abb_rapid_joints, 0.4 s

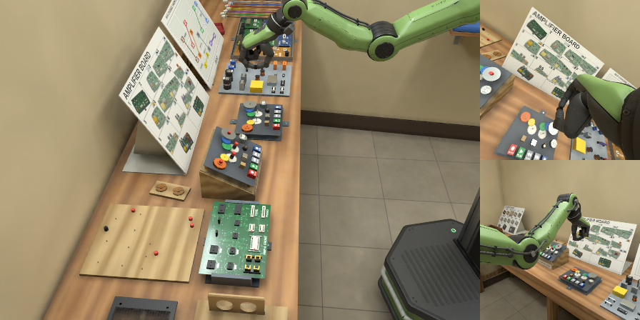R joints 55 13 65 -84 12, 718 -300 213, 0 0 -100, 94 -35 0, 0, tips 18 35 106, 19 55 108, 6 45 64, -10 42 57. Torso joints 714. Base. Camera 956 913 894, -12 -76 -64, -99 17 -2
MoveAbsJ [55.0,12.8,65.0,-84.4,12.0], vmax, fine, tool0;
g_MoveTo 0.1;
Set_thumb [17.6,34.7,106.1];
Set_index [18.7,54.9,108.1];
Set_middle [6.4,44.6,64.4];
Set_ring [-9.9,42.2,57.0];
Set_torso [713.5];
Set_base [0.0,0.0,0.0];

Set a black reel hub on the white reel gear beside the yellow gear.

MoveAbsJ [50.5,12.7,60.2,-75.2,13.4], vmax, fine, tool0;
g_MoveTo 0.0;
Set_thumb [18.1,38.4,104.1];
Set_index [19.3,50.9,106.0];
Set_middle [6.4,44.6,64.3];
Set_ring [-9.9,42.2,56.9];
